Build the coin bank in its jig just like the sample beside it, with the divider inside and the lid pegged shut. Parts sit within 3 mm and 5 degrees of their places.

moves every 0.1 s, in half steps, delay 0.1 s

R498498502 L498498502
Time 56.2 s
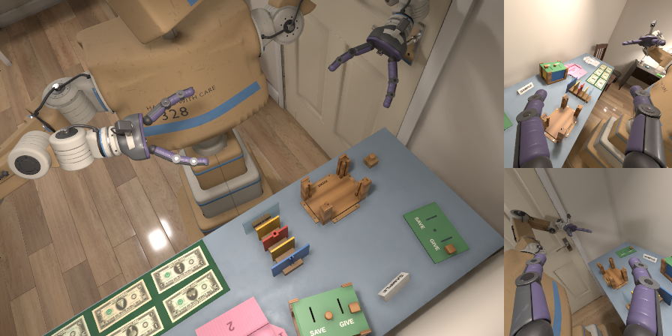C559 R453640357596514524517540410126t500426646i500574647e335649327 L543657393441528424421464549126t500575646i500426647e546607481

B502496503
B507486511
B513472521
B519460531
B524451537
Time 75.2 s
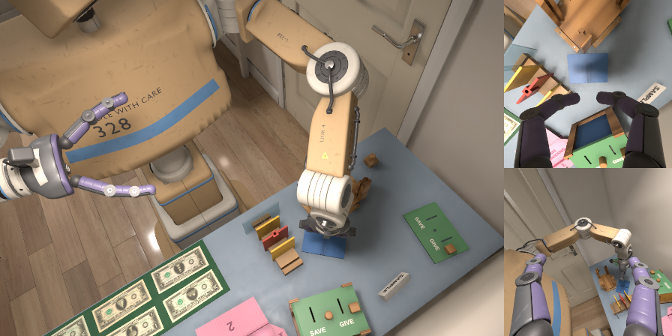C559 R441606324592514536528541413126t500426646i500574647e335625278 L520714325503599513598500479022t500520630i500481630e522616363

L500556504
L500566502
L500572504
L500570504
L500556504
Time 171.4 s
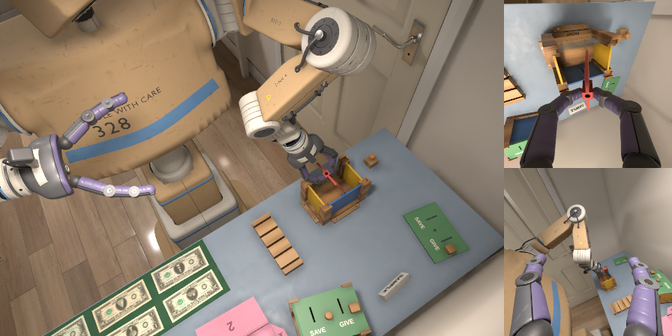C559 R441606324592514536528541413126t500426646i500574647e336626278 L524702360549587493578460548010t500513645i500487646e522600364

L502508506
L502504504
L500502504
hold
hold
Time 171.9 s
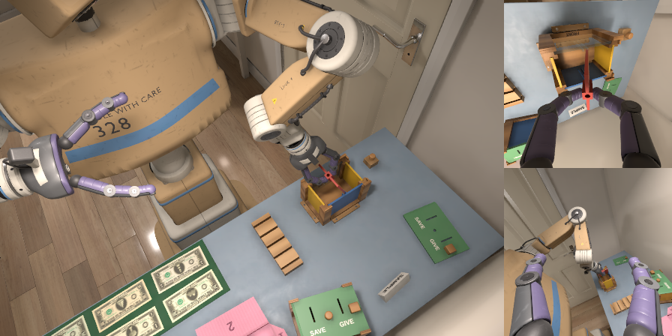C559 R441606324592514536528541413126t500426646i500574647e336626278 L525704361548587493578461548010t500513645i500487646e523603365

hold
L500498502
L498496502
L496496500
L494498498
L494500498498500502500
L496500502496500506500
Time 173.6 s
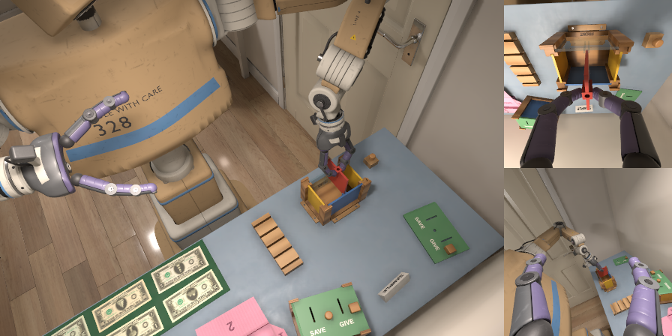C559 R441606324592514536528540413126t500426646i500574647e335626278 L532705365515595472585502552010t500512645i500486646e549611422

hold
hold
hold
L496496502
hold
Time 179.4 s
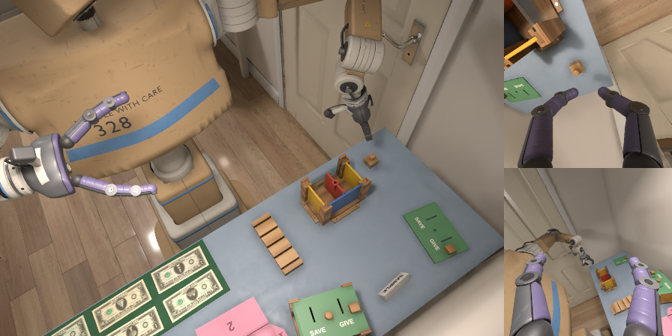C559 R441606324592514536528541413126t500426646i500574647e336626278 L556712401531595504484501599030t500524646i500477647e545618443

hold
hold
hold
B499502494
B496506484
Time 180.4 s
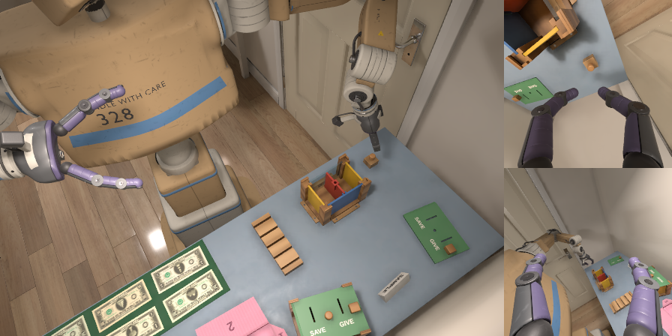C559 R437606327596514526518540410126t500426646i500574647e327626294 L560712391530595501494501600030t500524646i500477647e553618434

B484528427
B483530422
B483532420
B483532419
B483531420
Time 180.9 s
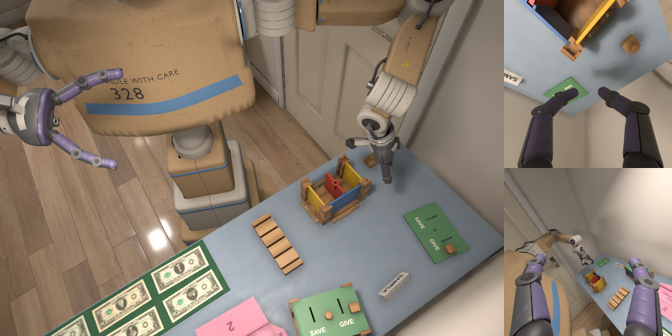C559 R429606338599514496491540409126t500426646i500574647e315626334 L566712363529595492524501597030t500524646i500477647e570618409

B483530422
B484528427
B485526433
B487523442
B489519451
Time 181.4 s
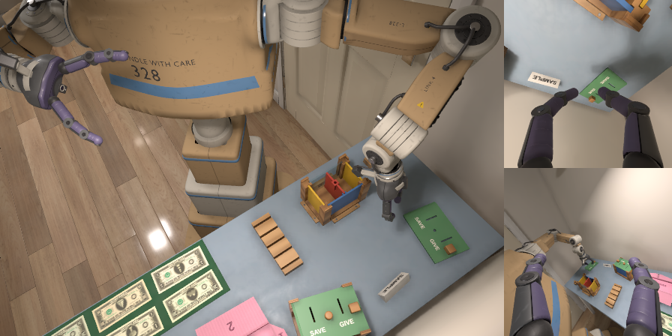C559 R426606350594514470467540415126t500426646i500574647e314626377 L563712338526595484549501587030t500524646i500477647e580618379

B492515461
B494511472
B496506484
hold
L498496504
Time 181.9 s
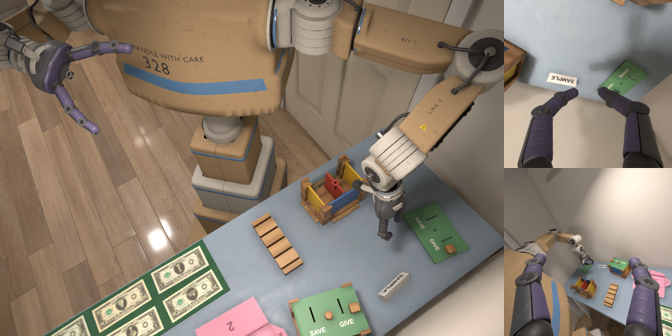C559 R425606354591514460458541419126t500426646i500574647e318626397 L560712327524595482558501581030t500524646i500477647e582618365

hold
hold
hold
hold
hold
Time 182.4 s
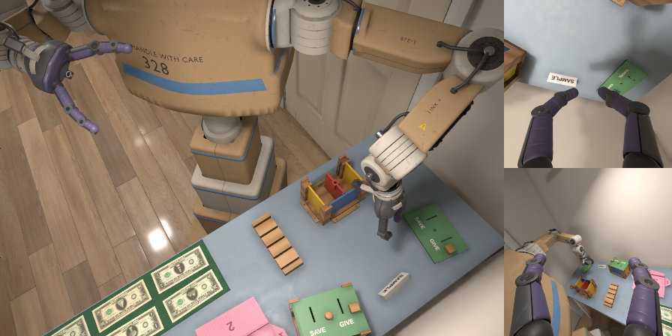C559 R425606354591514460458541419126t500426646i500574647e318626397 L560712327524595482558501581030t500524646i500477647e582618365

hold
L510500502500492500500
L526506502500480500500
L546514502500466500500
L562520500500454500500
L574524498500446498500
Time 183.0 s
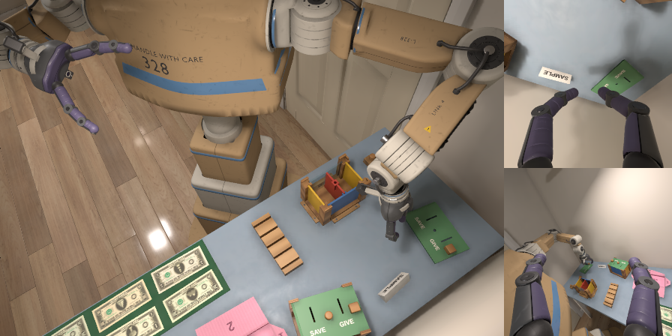C559 R425606354591514460458541419126t500426646i500574647e318626397 L566714328526595485546501589030t500524646i500477647e582619366

L580524497500442498500
L580524499500440498500
L582526499500440500500
L582530495500442500500
L582536489498444498500
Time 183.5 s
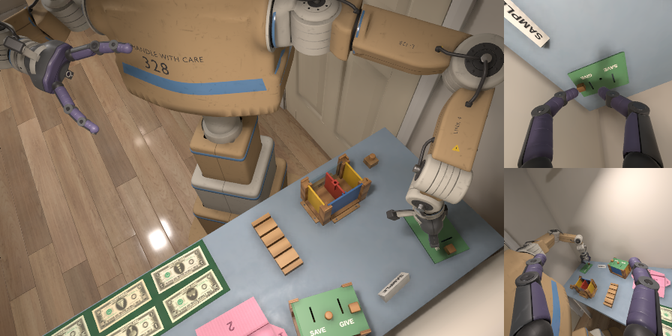C559 R425606354591514460458541419126t500426646i500574647e318626397 L586721327530595501496500600030t500524646i500477647e581620364

L566540482498460498500
L548544478498476498500
L526536480
L514524486
L504510494
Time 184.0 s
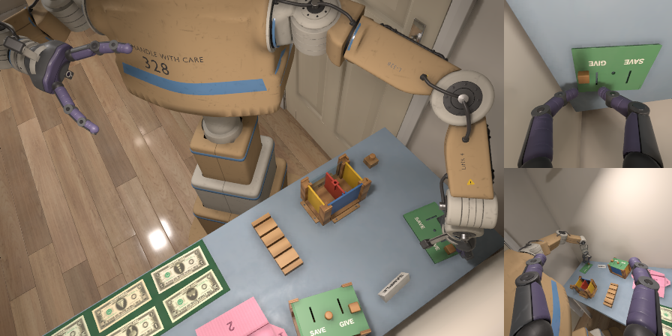C559 R425606354591514460458541419126t500426646i500574647e318626397 L602733322529595511465500594030t500524646i500477647e574627353

L500500500500500500500
hold
hold
hold
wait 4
L500506502
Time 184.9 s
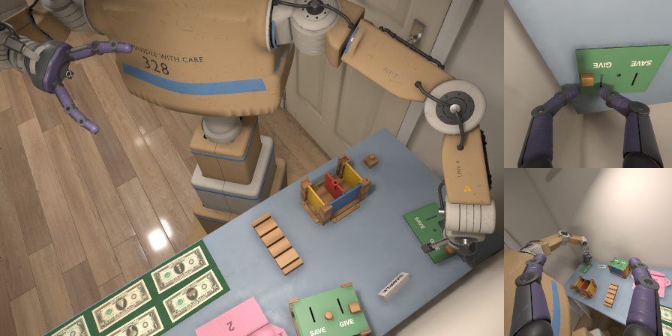C559 R425606354591514460458541419126t500426646i500574647e318626397 L603734321529595511465500594030t500524646i500477647e572629352

L500518504500498498500
L500524504
L500522504
L498518502
L498514502
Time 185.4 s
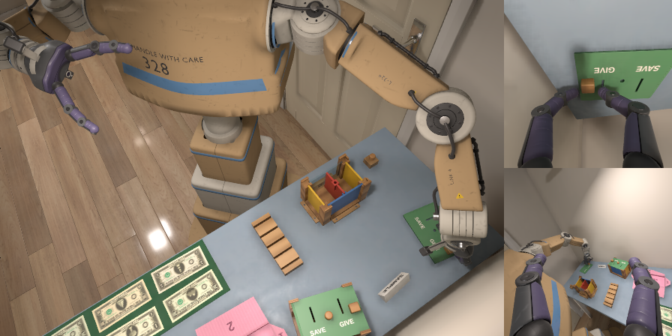C559 R425606354591514460458541419126t500426646i500574647e318626397 L603740321529595511464500593030t500524646i500477647e570633350

L498506502
L498500502
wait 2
Lt500496500i500505500
hold
Lt500496500i500505500
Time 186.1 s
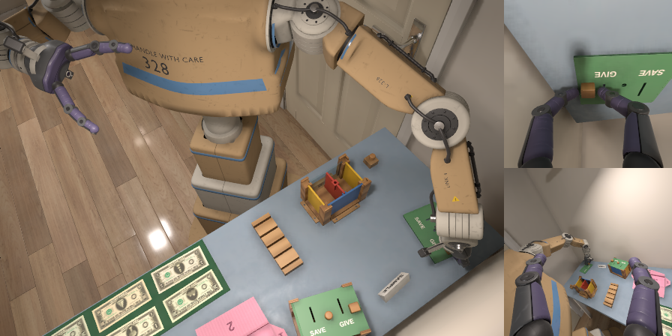C559 R425606354591514460458541419126t500426646i500574647e318626397 L603742321529595511464500593026t500522646i500479647e568635349

Lt500496500i500505500
Lt500496500i500505500
Lt500496500i500501500
Lt500493497i500512495
Lt500485493i500524488
Lt500479490i500533482
hold
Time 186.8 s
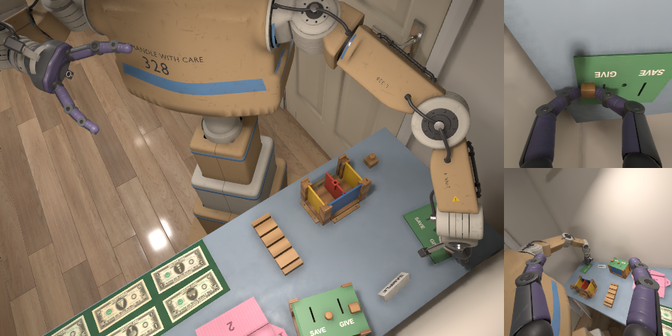C559 R425606354591514460458541419126t500426646i500574647e318626397 L603742321529595511464500593017t500517645i500484646e568635349

hold
Lt500479490i500531484
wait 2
L498480504
L496460506
L484436506500504500500
L468422506500510500500
L442424498500522500500
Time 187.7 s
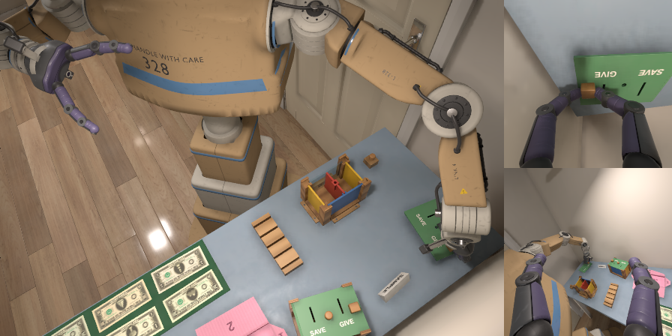C559 R425606354591514460458541419126t500426646i500574647e318626397 L602737322530595511464500593016t500517645i500485646e573629352

L418436491500534500500
L406444485502542500500
L404448485502542500500
L402448485502542500500e490478480
L404450485502540500500
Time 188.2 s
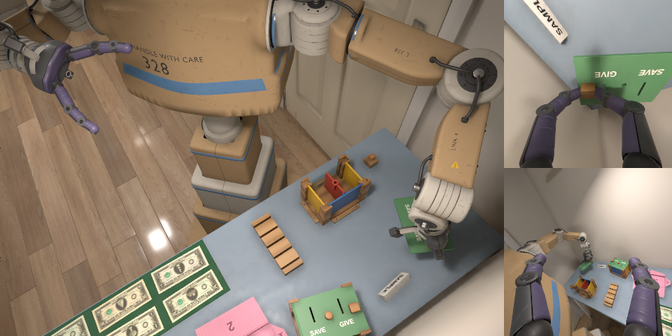C559 R425606354591514460458541419126t500426646i500574647e318626397 L581718319532595501495501600016t500517645i500485646e577621357

L402452485502542500500
L400458487502542500500e470482458
Re500498500 L394470487502544500500e456474448
L392482485500546500500e444474440
L392490485500546500500e440484442
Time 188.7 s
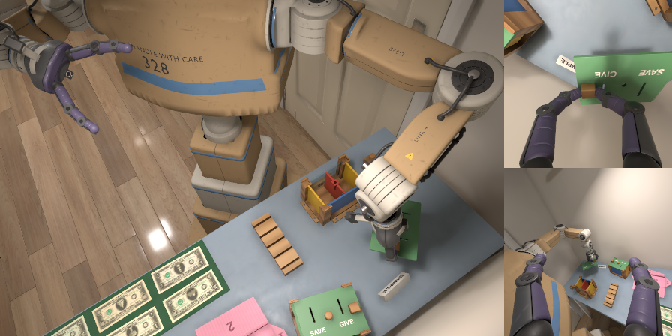C559 R425606354591514460458540419126t500426646i500574647e318626397 L555708314530595489533500594016t500517645i500485646e570615348

L390494487502546502500e436494444
L390498487502548502500e430488448
L394498487500546500500e422482451
L392496487500548500500e422486457
L392496487500546500500e426496464
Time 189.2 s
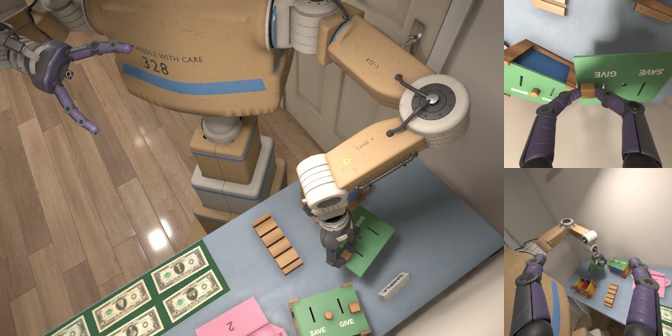C559 R425606354591514460458541419126t500426646i500574647e318625398 L527707309523595478570500572016t500517645i500485646e553611334

L392498487500546502500e428498470
L394498485500546502500
L394496485500548500500
L394496485500546500500
L402498487500542500500
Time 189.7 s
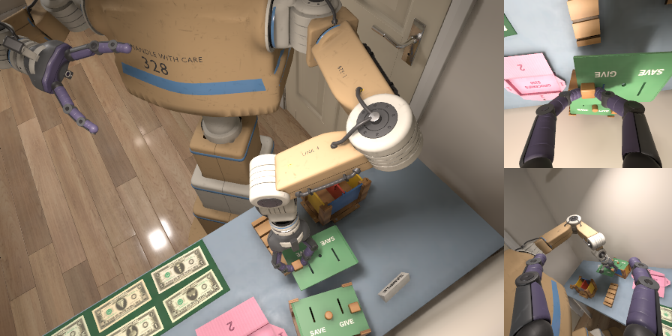C559 R424606354591514460458541419126t500426646i500574647e317625398 L498707304512595471593499537016t500517645i500485646e533611326

L416498491500538502500
L436496492500530502500
L462496496500518500500
L482496498500508500500
hold
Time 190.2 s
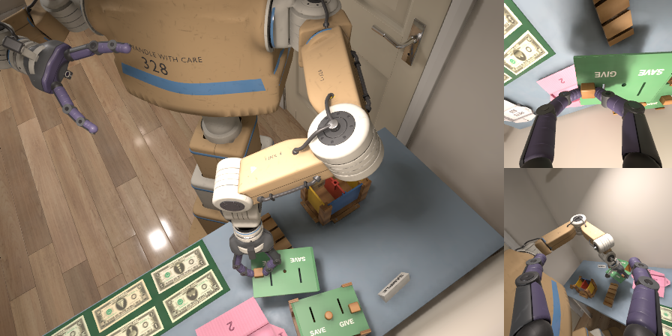C559 R424606354591514460458541419126t500426646i500574647e317625398 L478707301503595469600499507016t500517645i500485646e521612324

hold
hold
hold
hold
L504498502
L506498502
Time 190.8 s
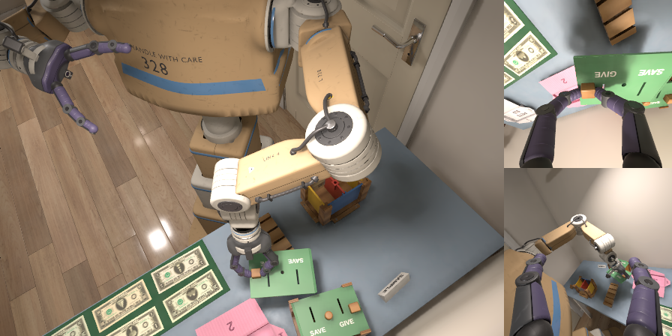C559 R424606354591514460458541419126t500426646i500574647e317625398 L477707301503595469600499506016t500517645i500485646e520612324

hold
hold
hold
B500499503
B500494510
B499488522
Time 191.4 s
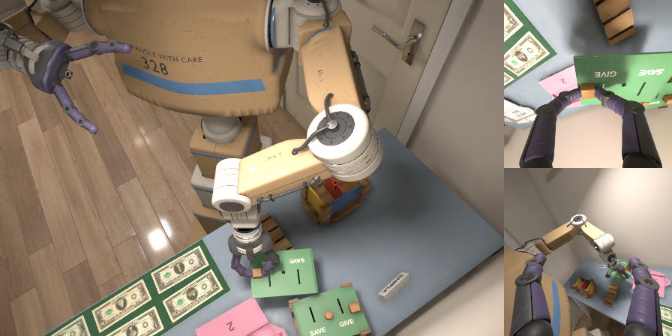C559 R424606354591514460458541419126t500426646i500574647e317625397 L478707301503595469600499507016t500517645i500485646e521612324

B499481534
B499475545
B499469555
B499466563
B500462570
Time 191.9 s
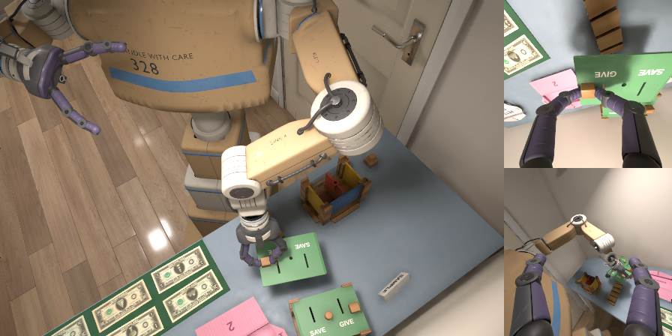C559 R423606354595514473469540414126t500426646i500574647e311625383 L484707308507595470598500520016t500517645i500485646e523612337

B500459575
L500498502 B500456580
B500455581
B500455581
B500457579
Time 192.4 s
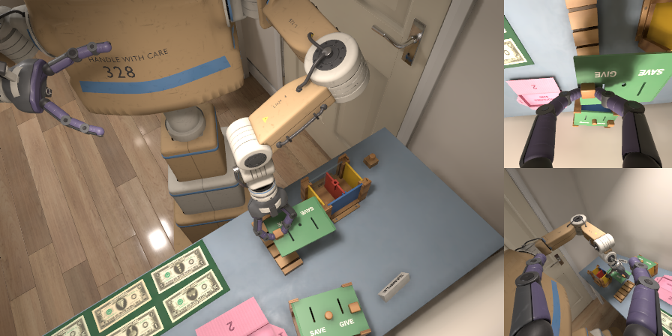C559 R421606354599514500494541409126t500426646i500574647e306625350 L491707326515595472589500546016t500517645i500485646e521612365

B499460573
B499462569
B499466562
B500471552
B500477541
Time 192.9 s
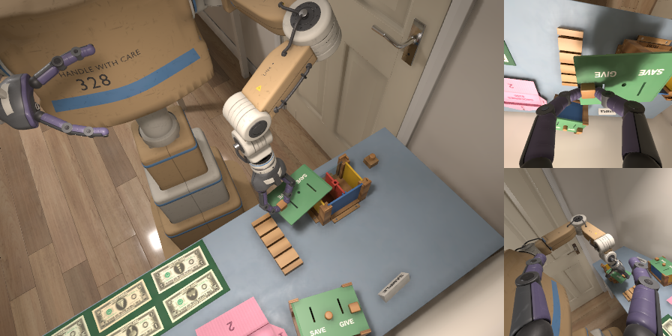C559 R418606353596514526518541410126t500426646i500574647e308625319 L494707345522595477574499568016t500517645i500485646e513612390

B499483531
B499490519
hold
hold
hold
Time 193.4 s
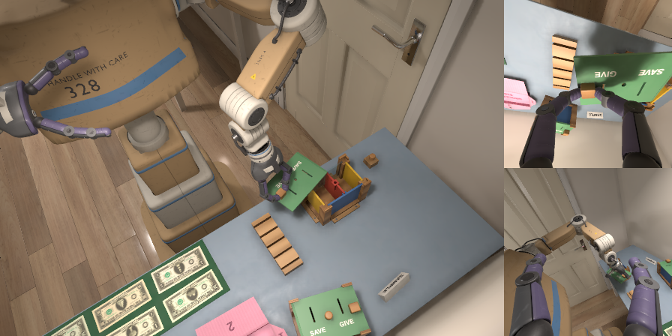C559 R418606352593514535527541413126t500426646i500574647e312625308 L494707352524595480566499575016t500517645i500485646e508612398

hold
hold
hold
hold
L498496500
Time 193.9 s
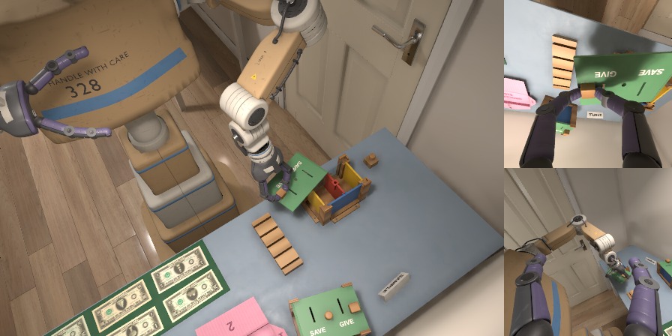C559 R418606352593514535527541413126t500426646i500574647e311625308 L494707351524595480567499575016t500517645i500485646e508612398

L490496488500508500500
L480498472500516500500i500530485
L466498450500528500500
L456502436500536500500
L460522444498532500500
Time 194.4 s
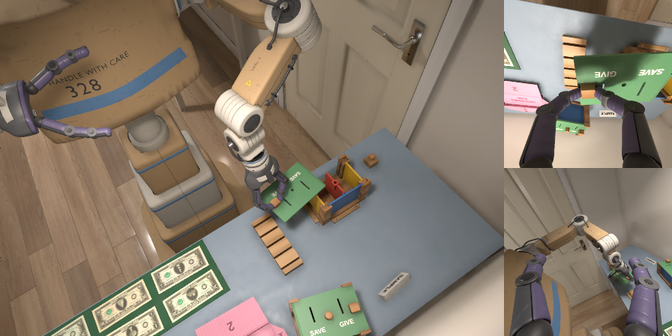C559 R418606352593514535527541413126t500426646i500574647e311625308 L489707343520595477577499564016t500517645i500485646e505612395

L472542464498522500500
L488544482498512500500
L498532498
L500516504
hold
